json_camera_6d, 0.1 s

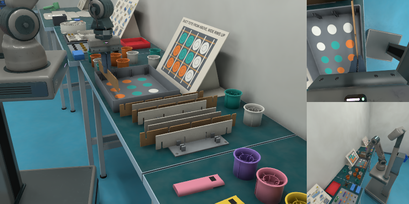R -176 -123 1128, 3 92 38, -93 17 -32, 2. Base. Camera 1236, -1 -90 -43
{"arm": {"position": [-0.176, -0.123, 1.128], "rotation": [0.362, 0.343, -0.867, -0.932, 0.166, -0.323], "gripper": 0.002}, "base": [0.000, 0.000, 0.000]}

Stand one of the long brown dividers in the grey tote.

{"arm": {"position": [-0.176, -0.115, 1.132], "rotation": [0.362, 0.342, -0.867, -0.932, 0.166, -0.323], "gripper": 0.000}, "base": [0.000, 0.000, 0.000]}
